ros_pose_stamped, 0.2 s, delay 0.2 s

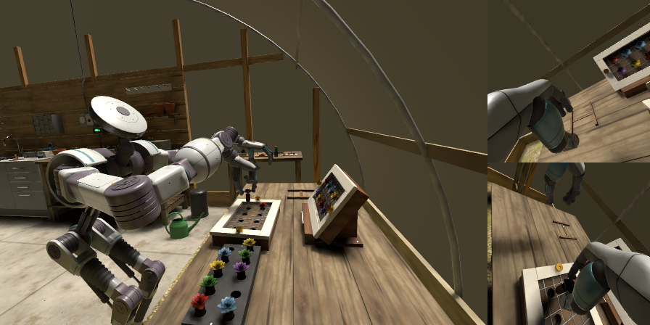R 732 64 132, 9 -11 -99, 75 67 -1, 24, tips 21 27 153, 22 89 155, 9 54 86. L 775 333 196, 34 5 -94, -93 -16 -34, 50, tips 21 -23 154, 33 -93 154, 9 -93 154. Base. Camera 951 -925 445, -22 96 -18, 98 21 -6
right_pose: {position: {x: 0.7321, y: 0.0638, z: 0.1315}, orientation: {x: 0.408, y: 0.910, z: -0.031, w: 0.061}}
right_gripper: {position: 0.0237}
right_thumb: {thumb_x: 0.0215, thumb_y: 0.0274, thumb_z: 0.1527}
right_index: {index_x: 0.0220, index_y: 0.0889, index_z: 0.1545}
right_middle: {middle_x: 0.0086, middle_y: 0.0542, middle_z: 0.0860}
left_pose: {position: {x: 0.7746, y: 0.3327, z: 0.1964}, orientation: {x: -0.754, y: 0.634, z: -0.112, w: 0.131}}
left_gripper: {position: 0.0501}
left_thumb: {thumb_x: 0.0209, thumb_y: -0.0228, thumb_z: 0.1535}
left_index: {index_x: 0.0334, index_y: -0.0934, index_z: 0.1544}
left_middle: {middle_x: 0.0091, middle_y: -0.0931, middle_z: 0.1545}
base: {forward: 0.0000, left: 0.0000, turn_left: 0.000}

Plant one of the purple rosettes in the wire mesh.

right_pose: {position: {x: 0.7327, y: 0.0662, z: 0.1062}, orientation: {x: 0.408, y: 0.911, z: -0.027, w: 0.062}}
right_gripper: {position: 0.0200}
right_thumb: {thumb_x: 0.0214, thumb_y: 0.0299, thumb_z: 0.1523}
right_index: {index_x: 0.0220, index_y: 0.0863, index_z: 0.1541}
right_middle: {middle_x: 0.0085, middle_y: 0.0542, middle_z: 0.0862}
left_pose: {position: {x: 0.7744, y: 0.3319, z: 0.1967}, orientation: {x: -0.754, y: 0.634, z: -0.112, w: 0.131}}
left_gripper: {position: 0.0503}
left_thumb: {thumb_x: 0.0211, thumb_y: -0.0226, thumb_z: 0.1536}
left_index: {index_x: 0.0333, index_y: -0.0935, index_z: 0.1543}
left_middle: {middle_x: 0.0090, middle_y: -0.0937, middle_z: 0.1544}
